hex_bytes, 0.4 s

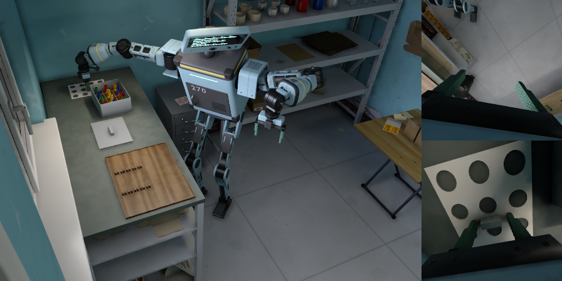R -781 1357 2172, -1 100 0, 41 0 -91, 64. L 308 1114 1389, 0 100 0, 90 0 -43, 110. Base. Camera 1376, 2 64 77, 100 -3 0

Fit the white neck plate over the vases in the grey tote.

8047FE7FF800800800C74800800800800800800000800800800
